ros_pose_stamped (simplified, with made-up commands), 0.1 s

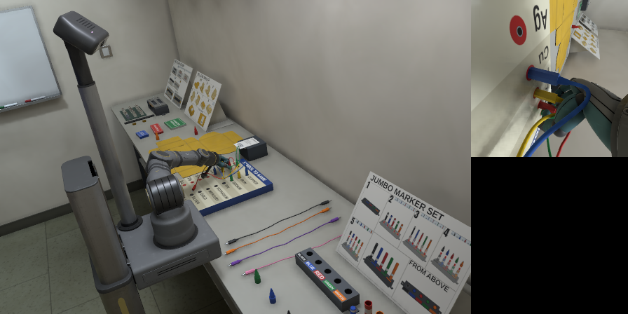R 473 521 53, 74 -20 -64, 27 96 1, 6, tips 13 25 90, 15 52 91, 5 36 58. Base. Camera -111 -1135 981, 31 84 -45, 90 -41 -14
pose: {position: {x: 0.4735, y: 0.5207, z: 0.0528}, orientation: {x: 0.124, y: 0.897, z: -0.055, w: 0.420}}
gripper: {position: 0.0062}
thumb: {thumb_x: 0.0134, thumb_y: 0.0252, thumb_z: 0.0897}
index: {index_x: 0.0150, index_y: 0.0515, index_z: 0.0909}
middle: {middle_x: 0.0054, middle_y: 0.0364, middle_z: 0.0580}
base: {forward: 0.0000, left: 0.0000, turn_left: 0.000}

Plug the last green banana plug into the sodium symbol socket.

pose: {position: {x: 0.4734, y: 0.5206, z: 0.0541}, orientation: {x: 0.124, y: 0.897, z: -0.056, w: 0.420}}
gripper: {position: 0.0156}
thumb: {thumb_x: 0.0148, thumb_y: 0.0203, thumb_z: 0.0908}
index: {index_x: 0.0144, index_y: 0.0592, index_z: 0.0913}
middle: {middle_x: 0.0054, middle_y: 0.0360, middle_z: 0.0611}
